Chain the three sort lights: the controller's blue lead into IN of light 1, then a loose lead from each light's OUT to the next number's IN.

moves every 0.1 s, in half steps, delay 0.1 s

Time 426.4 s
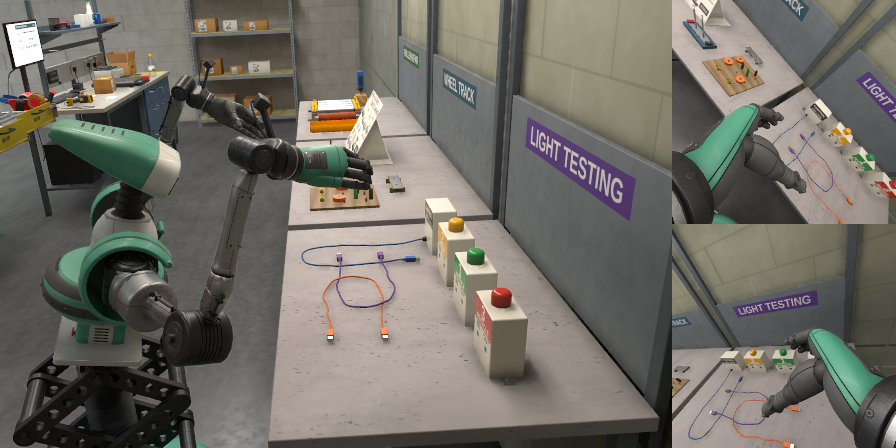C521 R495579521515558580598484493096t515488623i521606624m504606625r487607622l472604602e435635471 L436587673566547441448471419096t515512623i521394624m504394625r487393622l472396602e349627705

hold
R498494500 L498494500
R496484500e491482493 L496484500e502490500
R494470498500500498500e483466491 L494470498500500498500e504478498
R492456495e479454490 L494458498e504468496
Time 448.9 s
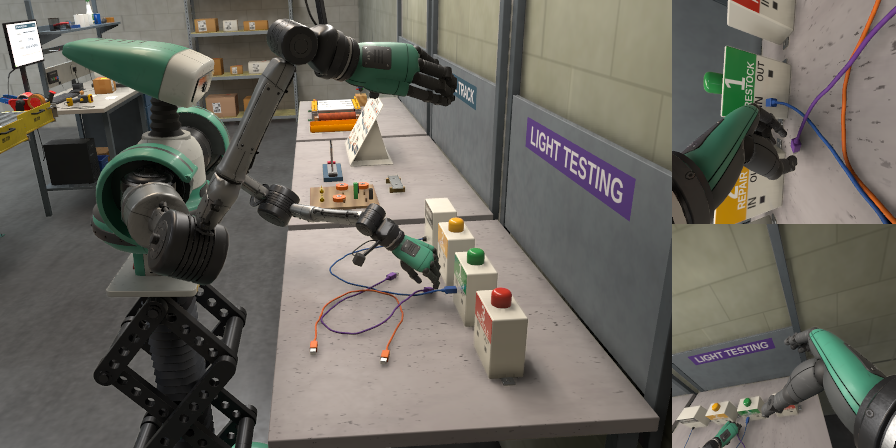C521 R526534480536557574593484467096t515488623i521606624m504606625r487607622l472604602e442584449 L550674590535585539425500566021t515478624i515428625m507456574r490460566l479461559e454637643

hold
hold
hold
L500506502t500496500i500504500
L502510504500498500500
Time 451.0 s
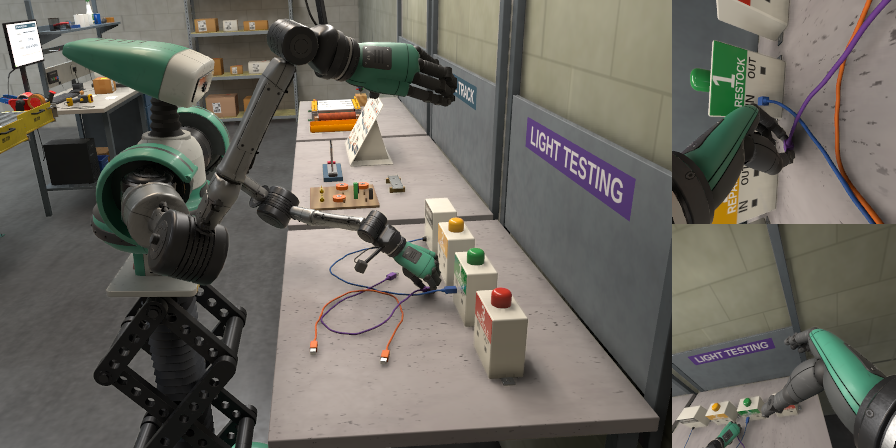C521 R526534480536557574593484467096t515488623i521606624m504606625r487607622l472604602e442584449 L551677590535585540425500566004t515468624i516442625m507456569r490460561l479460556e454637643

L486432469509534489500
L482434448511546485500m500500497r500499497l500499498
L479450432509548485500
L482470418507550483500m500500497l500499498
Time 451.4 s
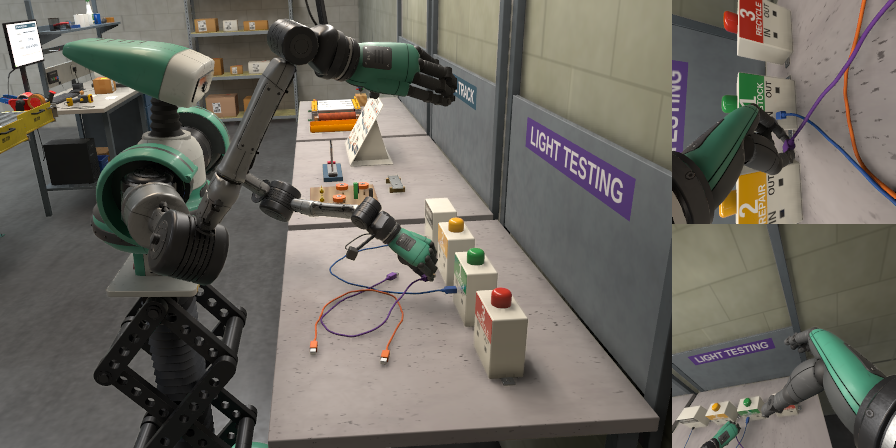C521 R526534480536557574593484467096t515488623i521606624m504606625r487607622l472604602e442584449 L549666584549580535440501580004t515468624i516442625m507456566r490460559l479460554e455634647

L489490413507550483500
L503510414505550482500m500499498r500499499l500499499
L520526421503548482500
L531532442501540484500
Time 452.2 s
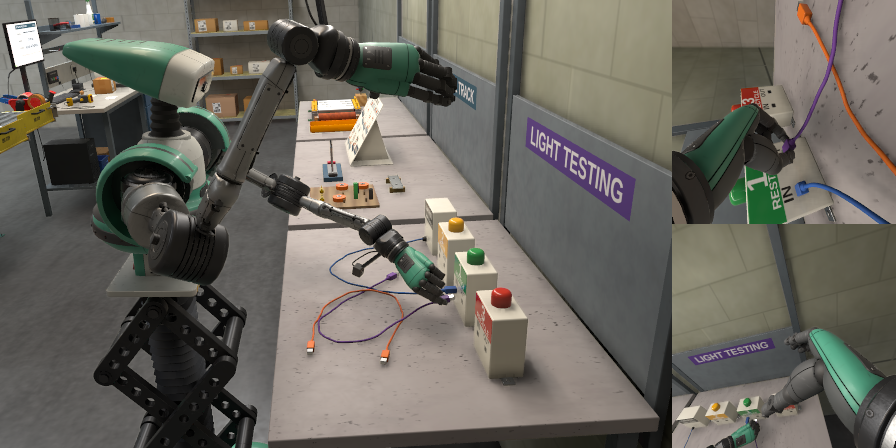C521 R526534480536557574593484467096t515488623i521606624m504606625r487607622l472604602e442584449 L555668557576565504493502600004t515468624i516442625m507455563r490458556l478458551e462629641

hold
hold
L500500500
hold
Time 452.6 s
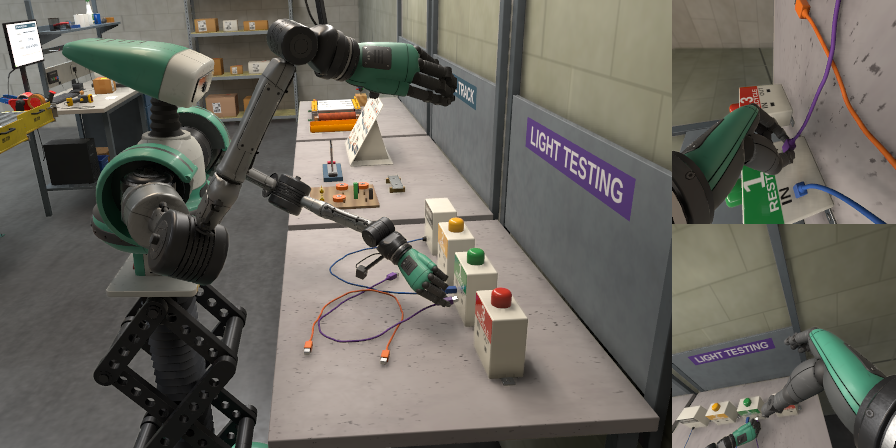C521 R526534480536557574593484467096t515488623i521606624m504606625r487607622l472604602e442584449 L556669557576564503493503600004t515468624i516442625m507455563r490458556l478459551e462628640

L502500500500502506500
L506500500497502514500
L508498501494502522500e523464494
L508498503494504526500e525464490
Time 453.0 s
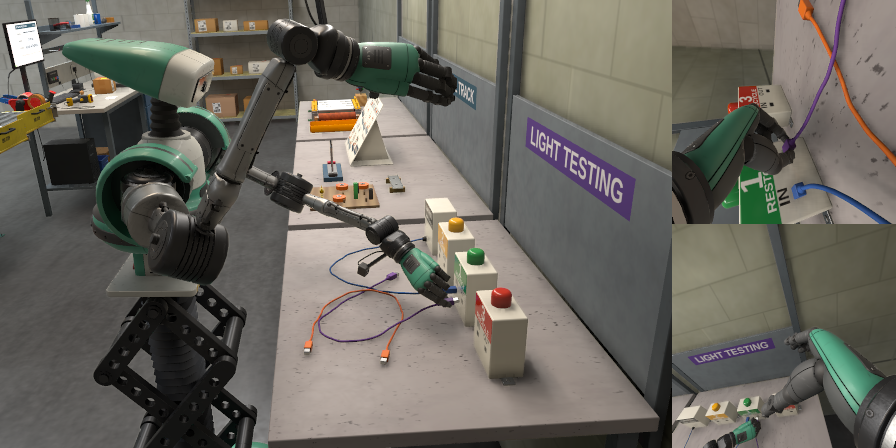C521 R526534480536557574593484467096t515488623i521606624m504606625r487607622l472604602e442584449 L557669557572569502494504600004t515468624i516442625m507455563r490458556l478459551e464626639

L508498503496504522500t503485495i502513495r500499500
L504500500497502514500
hold
hold
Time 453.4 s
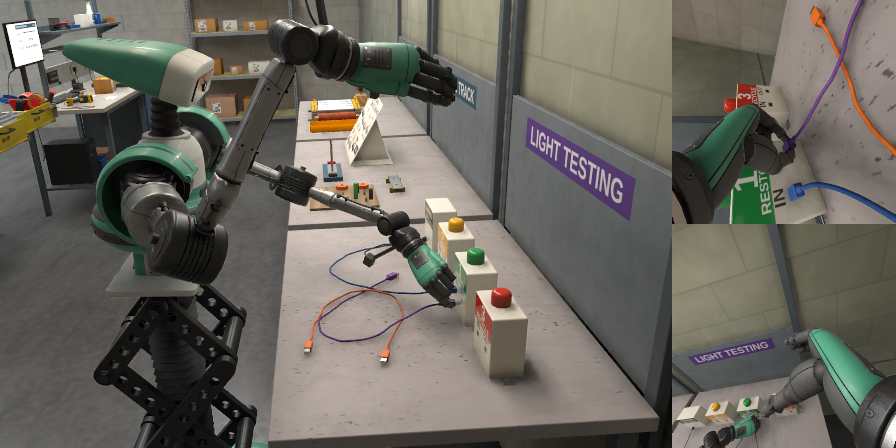C521 R526534480536557574593484467096t515488623i521606624m504606625r487607622l472604602e442584449 L558669557563578499495506600004t516468624i517442625m507455563r490457556l478459551e467621637

hold
hold
L500500500504502500500
L502498500506504500500
L508498501504504498500
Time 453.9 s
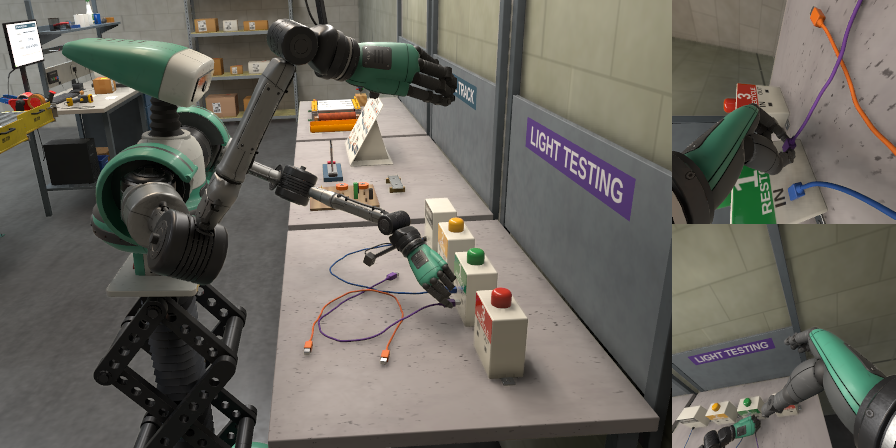C521 R526534480536557574593484467096t515488623i521606624m504606625r487607622l472604602e442584449 L558669557563578499496504600004t516468624i517442625m507455563r490457556l478459551e468620637

L510500501
L510500503500502500500
L510498503500504500500
L510498505500504500500
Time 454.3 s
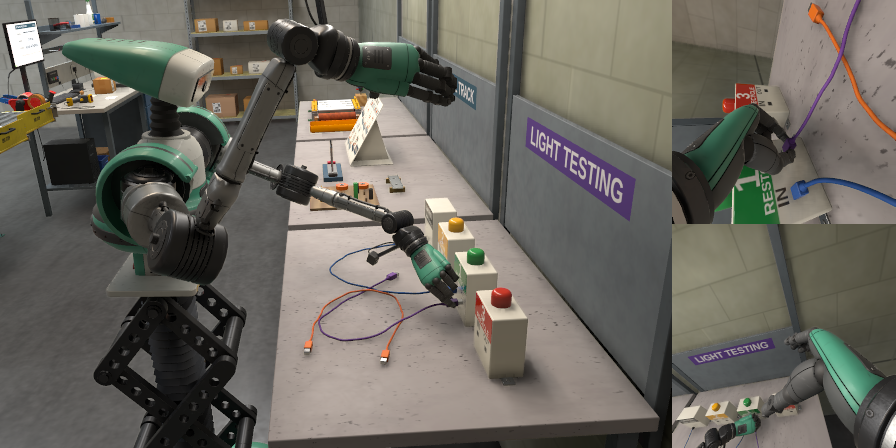C521 R526534480536557574593484467096t515488623i521606624m504606625r487607622l472604602e442584449 L560669558563578499498503600004t517467624i517442625m507455563r490457556l478459551e468620635

L510498503498504500500
hold
hold
L504500502
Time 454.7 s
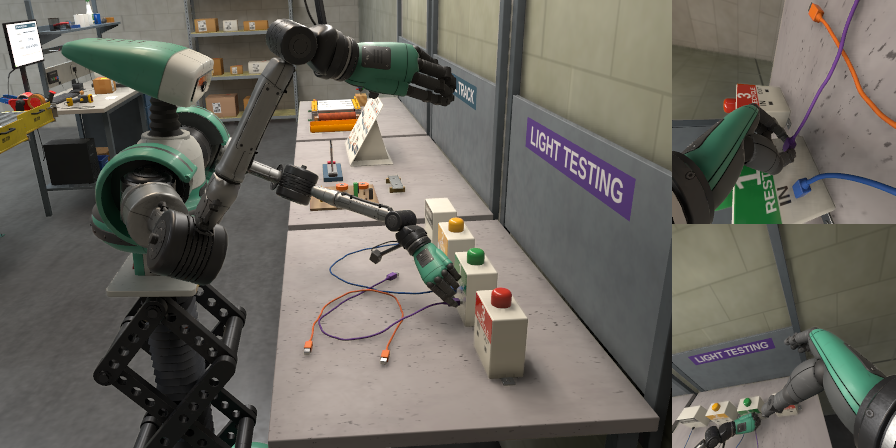C521 R526534480536557574593484467096t515488623i521606624m504606625r487607622l472604602e442584449 L561669558563578497500504600004t517467623i517442625m507455563r490457556l478459551e469620634

Lt500487496
Lt500483494i502518493
L506500502500502500500t502472488i505528486m500500501l501500501
L508500505500506500500t503468485i507532483
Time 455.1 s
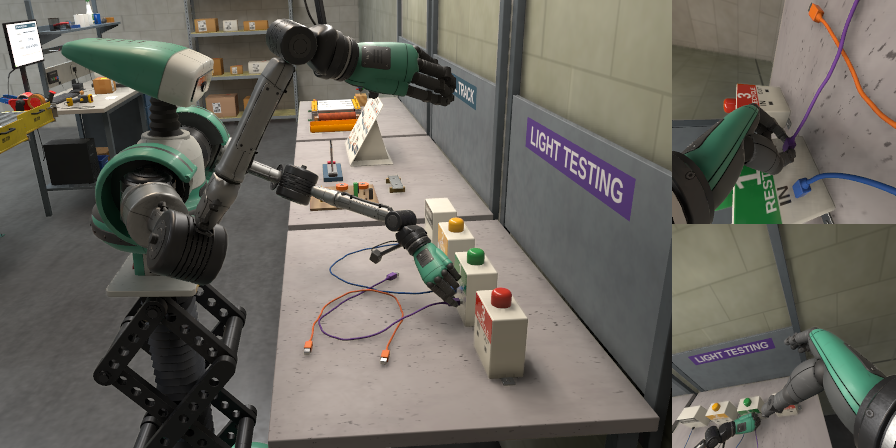C521 R526534480536557574593484467096t515488623i521606624m504606625r487607622l472604602e442584449 L561669558563578497500504600004t517467623i516442625m507455563r490457556l478459551e469620634

L512500505500506500500t503468485
L513500507500506500500t502468485m500500499
L517498509i507533482
L521500510500502498500
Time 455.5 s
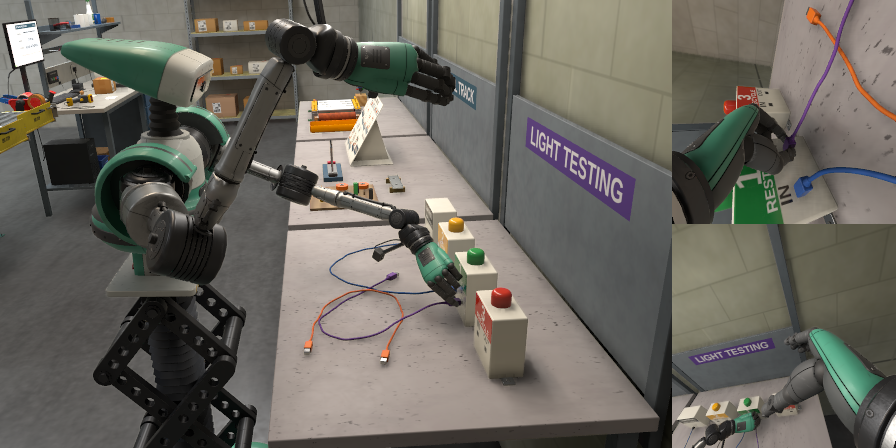C521 R525534480536557574593483467096t515488623i521606624m504606625r487607622l472604602e442584449 L562669558562578494505504600002t518466623i516442625m507455563r490457556l478459551e469619633

L525500510
L525500510
hold
hold
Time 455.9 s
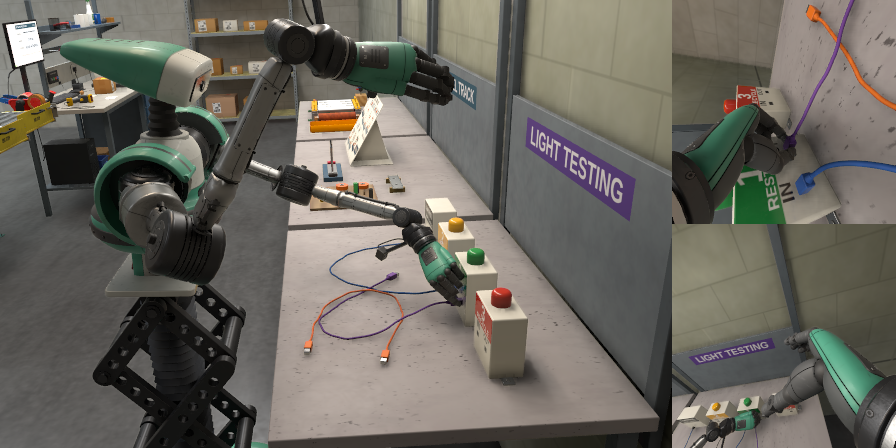C521 R525534480536557574593483467096t515488623i521606624m504606625r487607622l472604602e442584449 L563669558562578493506504600002t519465623i516442625m507455563r490457556l479458551e469619631

hold
L511500509500496500500t500472487i506531484l500500499
L504500504500492500500t499476490i505527487
L498502502500492500500t498480492i504524489
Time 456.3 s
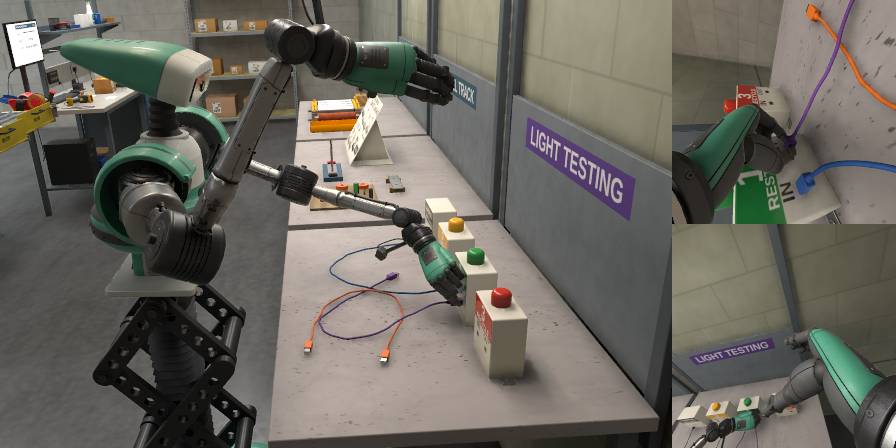C521 R525534480536557574593483467096t515488623i521606624m504606625r487607622l472604602e442584449 L563669558562578494505504600002t519465623i516441625m507455563r490457556l478458551e469619631

L494502502t499482494i504522491
L496500502500496500500t499483494i503520492
L498500502t500484495i503519493
L498500502t500485495i503518493
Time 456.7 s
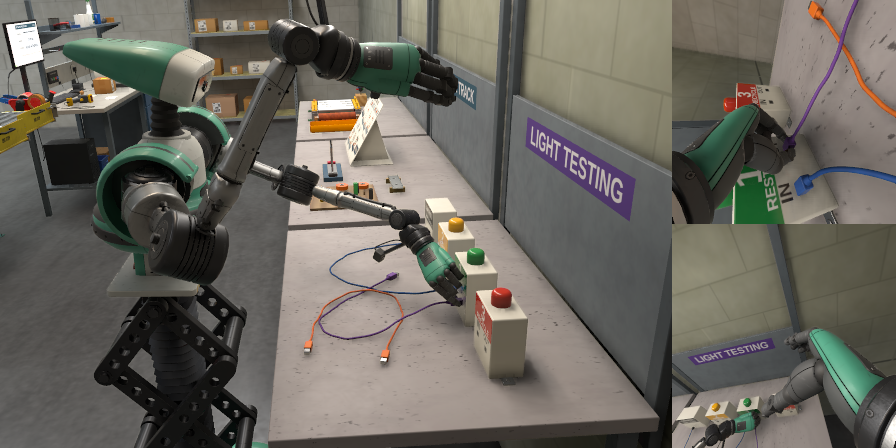C521 R526534480536557574593484467096t515488623i521606624m504606625r487607622l472604602e442584449 L562669558563578496502504600003t517466623i516441625m507455562r490457556l478458550e469619633

Lt501486495
Lt501489497i502513496
L500500502t501496499i501505499
Lt500501500i500499500
Lt500501500
L498496502t500502500i500499500
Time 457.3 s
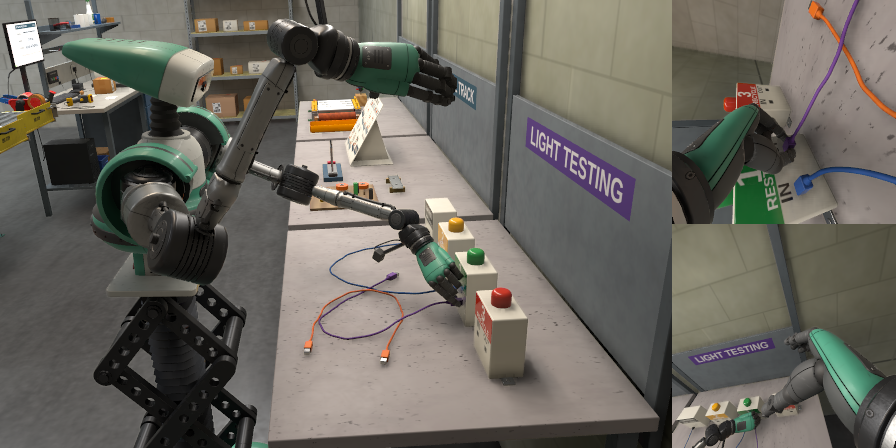C521 R526534480536557574593484467096t515488623i521606624m504606625r487607622l472604602e442584449 L562669558563578496502504600005t517467624i515439626m507455562r490457556l478458550e469619633

L486482501t500502500i500499500
L470468504500498500500t500506500i500494499m500500502r500501501l500501501e499490542
L445454510502488500500t499509500i500489499r500500503l500501503e493488566
L426450522502476504500i499492499m500501507r500501504l501502506
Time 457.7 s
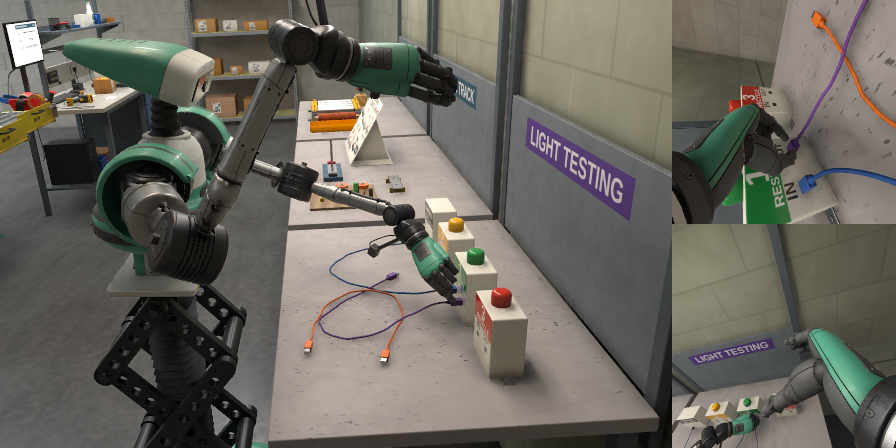C521 R526534480536557574593484467096t515488623i521606624m504606625r487607622l472604602e442584449 L558665559563578497500503600012t517472624i515435625m507455564r490458557l478459551e469619638

L420460542502466504500t499504500i500496500m499500506r500503505
L427476564502462504500m499500506r500503504l500500502
L437490581502462504500t499501501m500501505r500502503l500500502
L447498590504462502500i500501500m500501504r500500502l501501502
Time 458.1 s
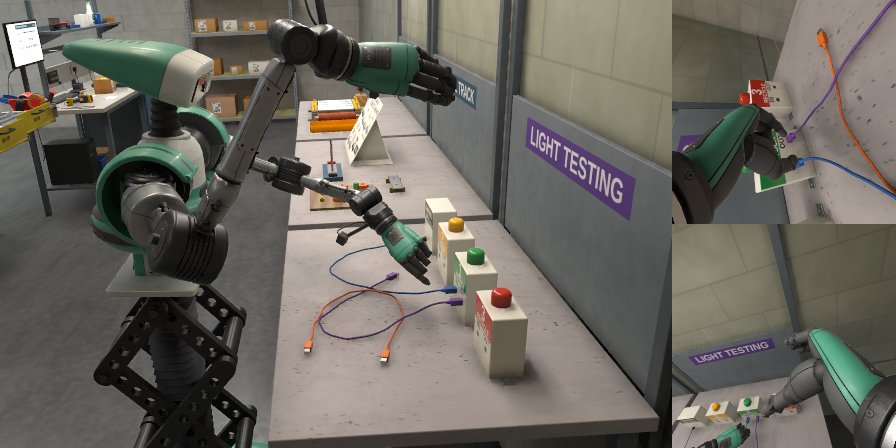C521 R526534480536557574593484467096t515488623i521606624m504606625r487607622l472604602e442584449 L541657571559580514475502597021t516478624i515428625m506456572r490461563l478460556e461620657

L456504595504460500500m500500502r500500502l501501503
L462510595504460498500m500500501
L466516598506462496500r500499502
L468524598506462494500
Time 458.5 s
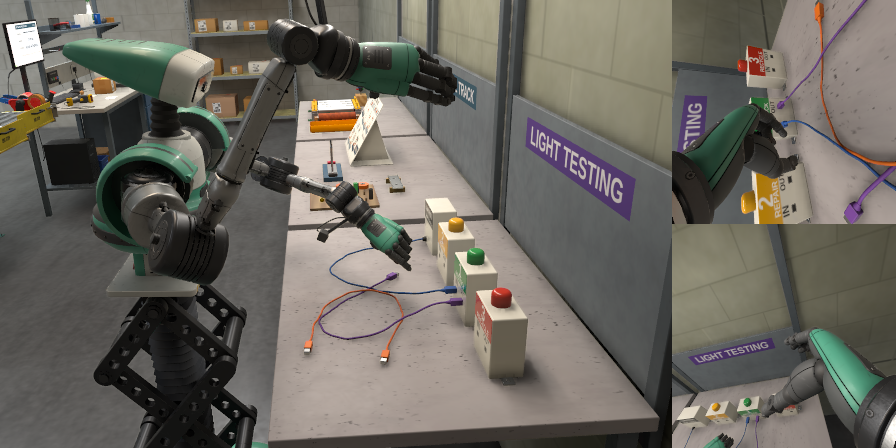C521 R526534480536557574593484467096t515488623i521606624m504606625r487607622l472604602e442584449 L532659591554578531450500587020t515478625i515429625m506457574r490460565l479461559e451623668

L474536594507462493500
L479548587507464493500
L487554563507470493500
L495550540504478494500
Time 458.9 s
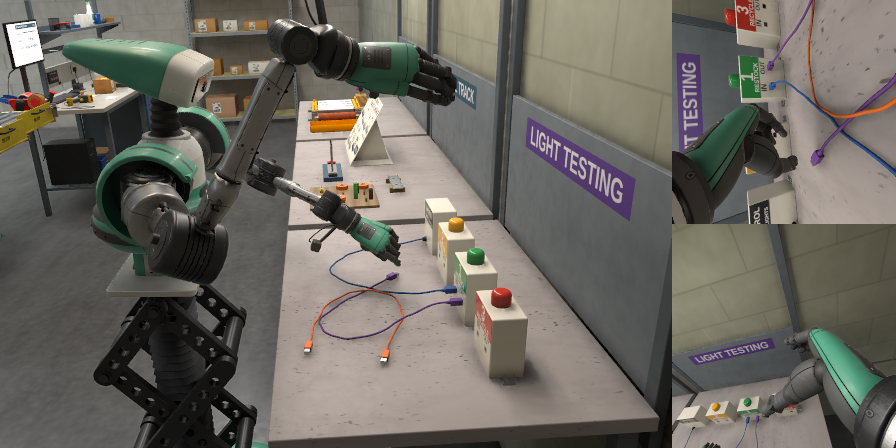C521 R526534480536557574593484467096t515488623i521606624m504606625r487607622l472604602e442584449 L528666608549575545432500574020t515478625i515429625m506457574r490460566l479461559e443625674

L500540520504488496500
L501526510
L502514502
hold
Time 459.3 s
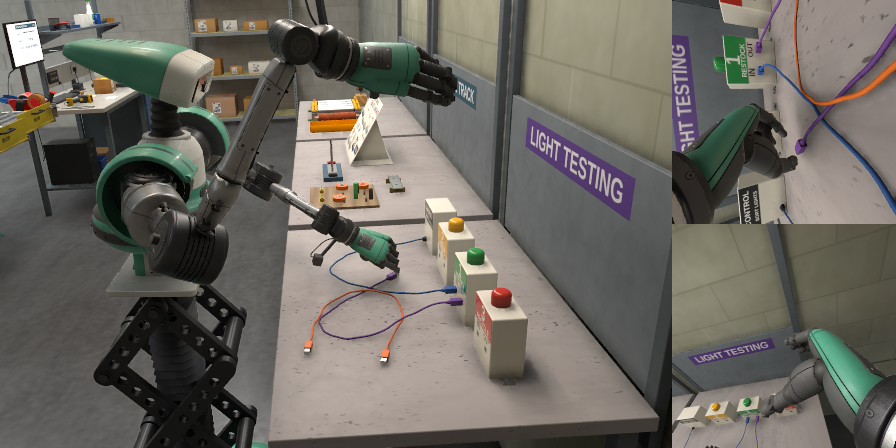C521 R526534480536557574593484467096t515488623i521606624m504606625r487607622l472604602e442584449 L527674612547572550427500568020t515478625i515429625m506457574r490460566l479461559e440628673

L500502500
hold
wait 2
L502514506t500494499i500504500
L503526510
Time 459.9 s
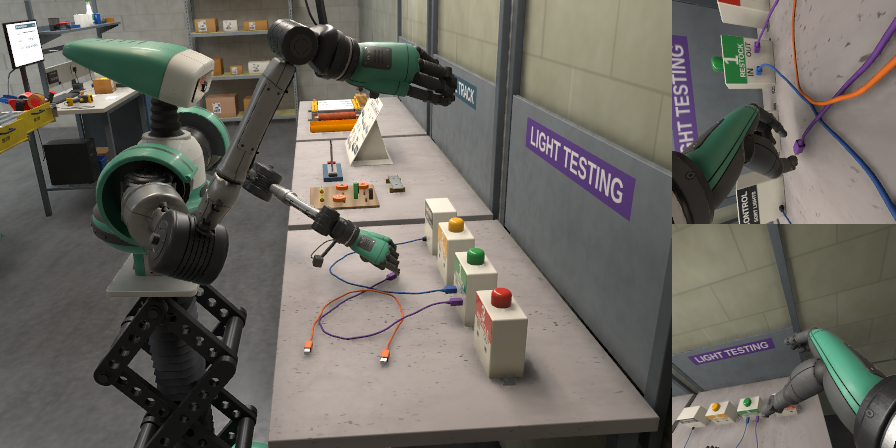C521 R526534480536557574593484467096t515488623i521606624m504606625r487607622l472604602e442584449 L528675612547572550427500568019t515477625i515429625m506457574r490460566l479461559e440629673

L503528508t500495500i500504500
L504516504498498502500t500497500i500504500
L502508500t500497500i500504500
L502504500500500500500t500496500i500504500
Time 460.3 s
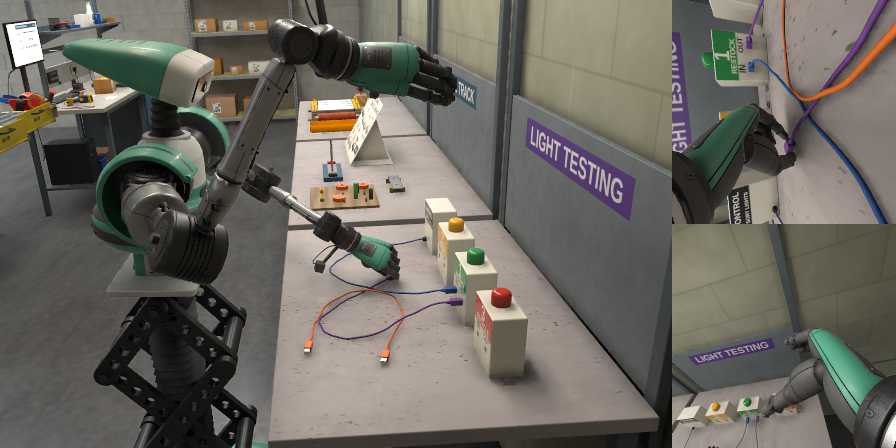C521 R526534480536557574593484467096t515488623i521606624m504606625r487607622l472604602e442584449 L528679614546573550426500568010t515471624i516435625m506457574r490460566l479461559e439630673

L500502500i500504500
Lt500497500i500504500
Lt499496500i500505500
Li500505500
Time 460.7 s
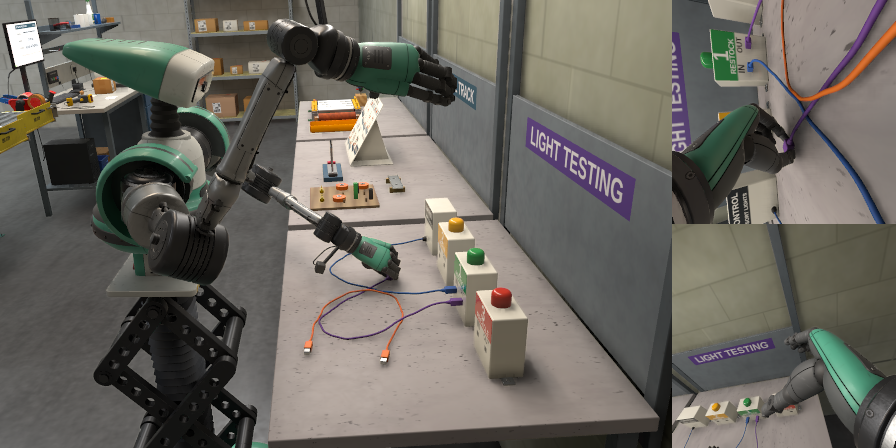C521 R526534480536557574593484467096t515488623i521606624m504606625r487607622l472604602e442584449 L528680613547573550427500568005t516468624i516438626m506457574r490460566l479461559e439630673

Lt500497499i500503499
Lt501491497i501509497m500500498r500500498l500499498
Lt502486495i502514495m500500497r500500497l501500497
Lt502485495i503514495m500500497r500500497l501500497
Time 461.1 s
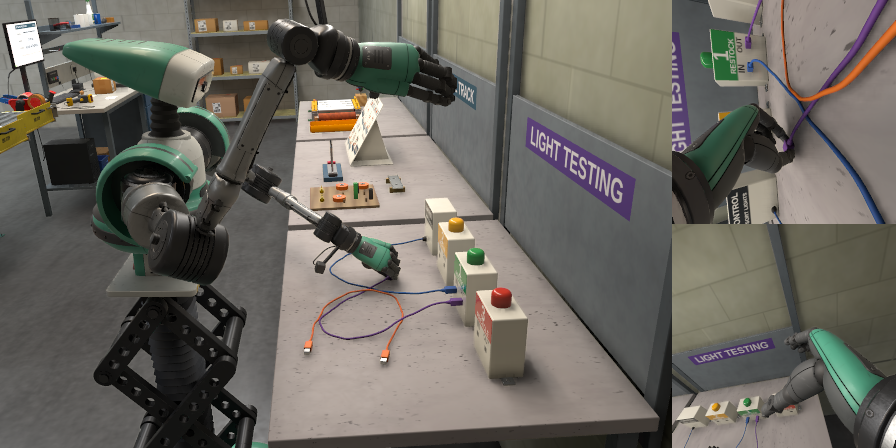C521 R526534480536557574593484467096t515488623i521606624m504606625r487607622l472604602e442584449 L528680613547573550427500568003t515467624i516440625m506456573r490460565l479461558e439630673

L500498500t502485495i503516494m500500497r500500497l501499497
L500484500500504500500m500500497r500500497l501500497
L502466502498508502500m500500497r500500497l500500498
L509446509498526506500m500500497r500500497l500500498e501450536
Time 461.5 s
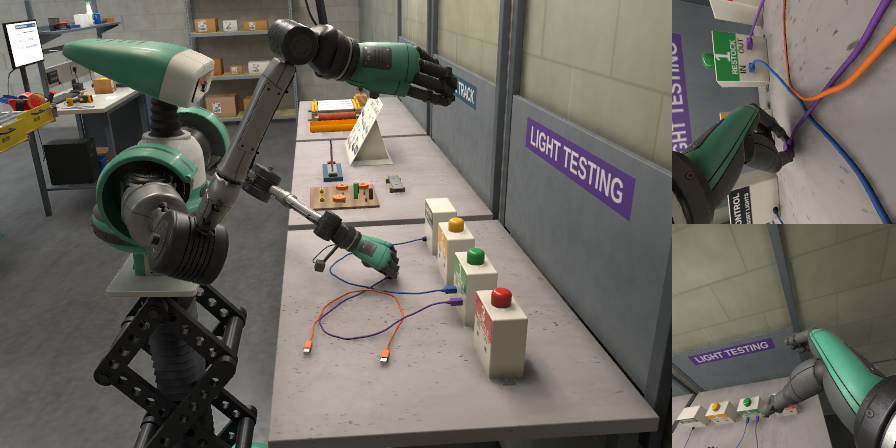C521 R526534480536557574593484467096t515488623i521606624m504606625r487607622l472604602e442584449 L528676613548573549429500570003t515466624i516441625m506456569r490460560l479461554e439628674

L519438516495546508500e498426552
L536452529496558506500m500500497r500499498l500499498
L551478540496560504500
L555494537498552500500m500500497r500499498l500499499
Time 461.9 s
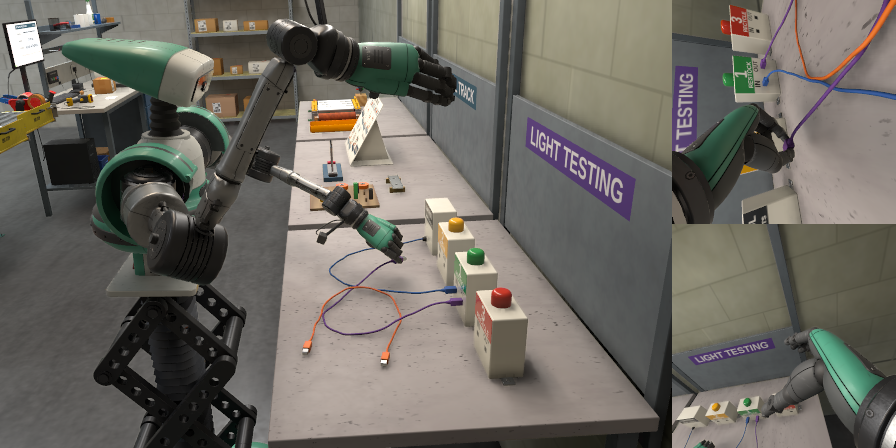C521 R526534480536557574593484467096t515488623i521606624m504606625r487607622l472604602e442584449 L534668617557576531453499588003t515466624i516441625m507456566r490460558l479460552e439617682

L550500526498542496500
L545504518500536496500
L543504515500532496500m500499499r499499499l500499499
L543502509500528494500e524510480
